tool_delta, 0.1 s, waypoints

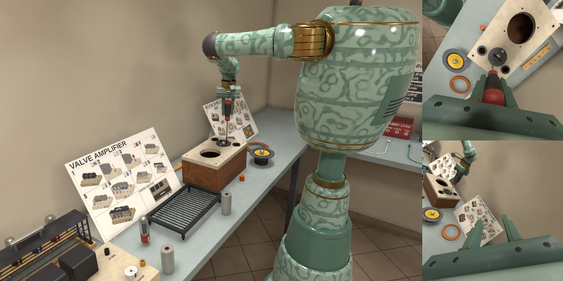R 532 257 1639, -99 16 -1, -13 -81 58, 42. L 79 441 1361, -1 100 1, -100 -1 8, 29. Base. Camera 735, 0 40 92, 100 0 0

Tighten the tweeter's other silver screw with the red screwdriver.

R500500500499500499500 L500500501500500559472 B500500500
